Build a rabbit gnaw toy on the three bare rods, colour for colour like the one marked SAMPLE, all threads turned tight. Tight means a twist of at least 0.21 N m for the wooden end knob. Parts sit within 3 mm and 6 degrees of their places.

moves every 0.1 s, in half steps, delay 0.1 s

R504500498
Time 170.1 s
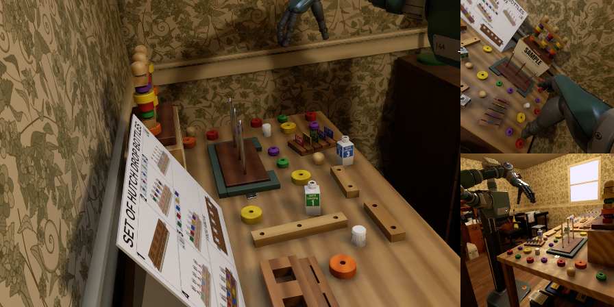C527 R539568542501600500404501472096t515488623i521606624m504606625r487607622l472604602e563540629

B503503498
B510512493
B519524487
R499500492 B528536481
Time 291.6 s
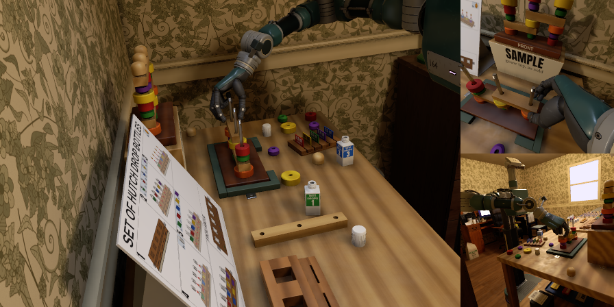C527 R487613534507589455401500484039t515518625i524572626m506572625r490542558l478541552e571558615

R523486534
R516494516501498498500r500500504l500500503
Rt500501500r500500502l500500502
Rr500500502l500500502
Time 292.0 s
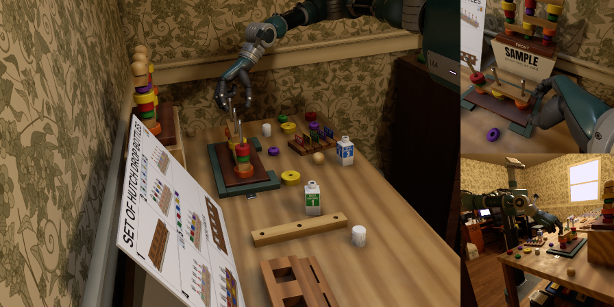C527 R491610541509589456402500480045t515517625i524576626m506576625r490541564l478540557e575558617

hold
Rr500500501
Rt500497501i499505501m500496498
Rt500488501i497514501m499480487
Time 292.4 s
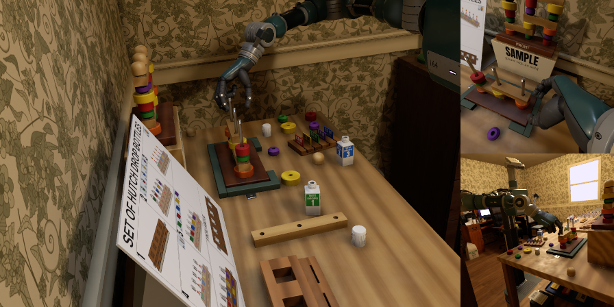C527 R490610540509589456402500480044t515517625i524576626m506576625r490541565l478539559e575558617

Rt500478500i494523500m499472471
Rt500476498i494522498m500474459
Rt500482497i494514496m501488465
Ri497506498m501496483
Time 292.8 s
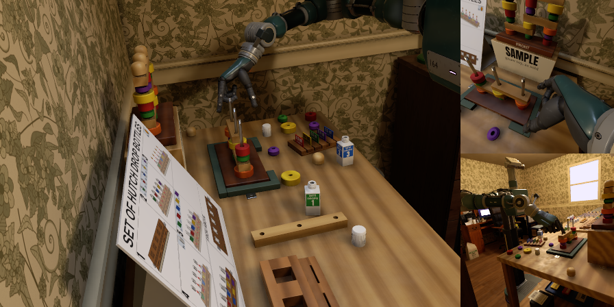C527 R490610540509589456402500480065t515493625i518602625m506545587r490541565l478539559e575558617

Rm500499494
Rm500500497
hold
hold
hold
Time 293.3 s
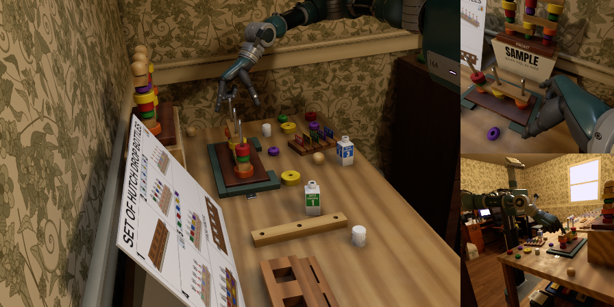C527 R490610541509589456402500480072t515488623i515605624m506544575r490541565l478539559e575558617

hold
R512504511500498500500t500507502i500498501
R525508527500494500500t500513501i500492501
R544514549502484501500t500516501i500488501
R557518565502472501500t500512500i500488500
R569526579503460502500t500511500i500488500
